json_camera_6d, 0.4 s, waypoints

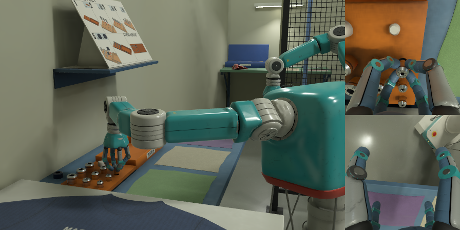R 443 -6 1597, 1 98 22, -83 13 -54, 126, tips 0 -73 123, 72 0 123, 0 72 123, -72 0 123. L -194 179 1236, -3 97 22, 89 -7 45, 16, tips 0 14 122, 15 0 122, 0 -15 123, -15 0 122. Base. Camera 488, -1 -98 -22
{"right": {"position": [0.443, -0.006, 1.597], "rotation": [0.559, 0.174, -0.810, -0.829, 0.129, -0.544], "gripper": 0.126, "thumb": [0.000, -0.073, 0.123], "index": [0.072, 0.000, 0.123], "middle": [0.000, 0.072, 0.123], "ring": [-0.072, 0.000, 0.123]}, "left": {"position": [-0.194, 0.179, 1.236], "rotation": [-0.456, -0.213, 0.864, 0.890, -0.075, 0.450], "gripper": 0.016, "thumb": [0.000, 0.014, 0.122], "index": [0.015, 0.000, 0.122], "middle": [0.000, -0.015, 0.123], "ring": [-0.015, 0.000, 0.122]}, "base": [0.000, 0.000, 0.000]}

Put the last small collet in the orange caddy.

{"right": {"position": [0.443, -0.006, 1.597], "rotation": [0.559, 0.175, -0.810, -0.829, 0.129, -0.544], "gripper": 0.126, "thumb": [0.000, -0.073, 0.123], "index": [0.072, 0.000, 0.123], "middle": [0.000, 0.072, 0.123], "ring": [-0.072, 0.000, 0.123]}, "left": {"position": [-0.194, 0.189, 1.239], "rotation": [-0.455, -0.214, 0.864, 0.890, -0.075, 0.450], "gripper": 0.000, "thumb": [0.000, 0.010, 0.120], "index": [0.008, 0.002, 0.120], "middle": [-0.001, -0.008, 0.119], "ring": [-0.008, 0.002, 0.120]}, "base": [0.000, 0.000, 0.000]}
